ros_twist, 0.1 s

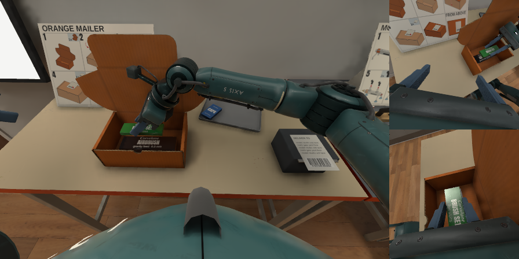R 425 176 100, -1 66 -75, 100 1 0, 38. L 366 428 212, 55 -39 -74, -57 -82 0, 110. Base. Head 2 47. Camera 109 3 427, 68 2 -73, 3 -100 0

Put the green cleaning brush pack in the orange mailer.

right_twist: {linear: {x: -0.002, y: -0.002, z: -0.132}, angular: {x: 0.00, y: 0.00, z: 0.00}}
right_gripper: {position: 0.028}
left_twist: {linear: {x: 0.000, y: 0.000, z: 0.000}, angular: {x: 0.00, y: 0.00, z: 0.00}}
left_gripper: {position: 0.110}
cmd_vel: {linear: {x: 0.000, y: 0.000}, angular: {z: 0.00}}
head: {pan: 0.00, tilt: 0.00}
